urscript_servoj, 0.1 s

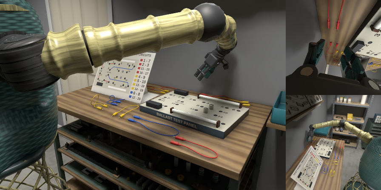R joints 103 30 57 56 -29 -67 -81, 986 -196 138, 1 58 -82, -100 3 1, 60. Torso joints 637. Base. Camera -119 -817 441, 67 67 -33, 70 -71 -2
servoj([1.8012, 0.5189, 0.9951, 0.9724, -0.5079, -1.1608, -1.4106])
rq_move(119)
set_torso([0.637])
set_base([0.000, 0.000, 0.0000])

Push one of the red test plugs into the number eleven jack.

servoj([1.7312, 0.4860, 1.0356, 0.8677, -0.4769, -1.2343, -1.5455])
set_base([0.000, 0.000, 0.0004])
